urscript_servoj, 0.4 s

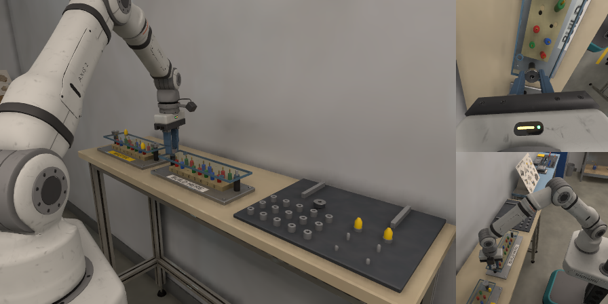R joints -42 40 85 0 55 103, 514 409 75, 0 0 -100, -87 -48 0, 29. Torso joints 506. Base. Camera 48 -515 373, 58 76 -29, 80 -61 -1
servoj([-0.7340, 0.6980, 1.4808, -0.0028, 0.9652, 1.8005])
rq_move(188)
set_torso([0.506])
set_base([0.000, 0.000, 0.0000])

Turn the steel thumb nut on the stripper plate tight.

servoj([-0.7325, 0.6975, 1.4828, 0.0012, 0.9608, 2.7364])
rq_move(255)
set_base([0.000, 0.000, 0.0001])
